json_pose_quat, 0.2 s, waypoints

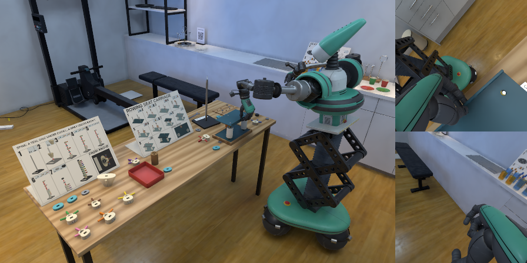R 547 -363 169, 27 22 -94, 64 -77 1, 34, tips 16 13 110, 15 80 110, 6 44 74, -10 40 66, -21 39 60. L 399 323 145, 38 -6 -92, 92 1 38, 1, tips 14 -38 124, 20 -54 125, 3 -53 125, -12 -48 119, -28 -51 109. Base. Camera -593 1580 940, 65 -58 -49, -66 -75 1
{"right": {"position": [0.547, -0.363, 0.169], "rotation": [0.057, -0.926, -0.334, -0.166], "gripper": 0.034, "thumb": [0.016, 0.013, 0.110], "index": [0.015, 0.080, 0.110], "middle": [0.006, 0.044, 0.074], "ring": [-0.010, 0.040, 0.066], "little": [-0.021, 0.039, 0.060]}, "left": {"position": [0.399, 0.323, 0.145], "rotation": [0.162, 0.695, 0.691, 0.116], "gripper": 0.001, "thumb": [0.014, -0.038, 0.124], "index": [0.020, -0.054, 0.125], "middle": [0.003, -0.053, 0.125], "ring": [-0.012, -0.048, 0.119], "little": [-0.028, -0.051, 0.109]}, "base": [0.000, 0.000, 0.000]}

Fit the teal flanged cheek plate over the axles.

{"right": {"position": [0.546, -0.363, 0.169], "middle": [0.006, 0.044, 0.075], "ring": [-0.010, 0.040, 0.065], "little": [-0.021, 0.039, 0.059]}, "left": {"position": [0.399, 0.324, 0.144], "rotation": [0.164, 0.695, 0.690, 0.119], "gripper": 0.000, "thumb": [0.013, -0.071, 0.107], "index": [0.020, -0.036, 0.116], "middle": [0.004, -0.048, 0.123], "ring": [-0.011, -0.044, 0.117], "little": [-0.028, -0.052, 0.109]}, "base": [0.000, 0.000, 0.001]}
